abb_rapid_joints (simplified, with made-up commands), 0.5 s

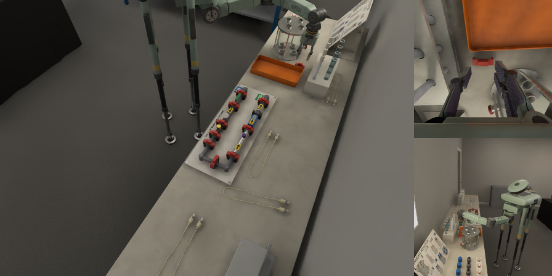R joints -7 99 88 77 82 94 62, 734 -321 96, 0 0 -100, -74 68 0, 48. Torso joints 618. Base. Camera -80 -1505 1080, 11 58 -81, 98 -19 -1
MoveAbsJ [-6.6,98.8,88.1,76.8,81.7,94.0,61.9], v10, fine, tool0;
g_MoveTo 48.1;
Set_torso [617.9];
Set_base [0.0,0.0,0.0];

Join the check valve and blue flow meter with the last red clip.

MoveAbsJ [-6.7,97.7,89.1,77.6,82.7,92.7,61.4], v20, fine, tool0;
Set_base [0.0,-0.1,0.0];
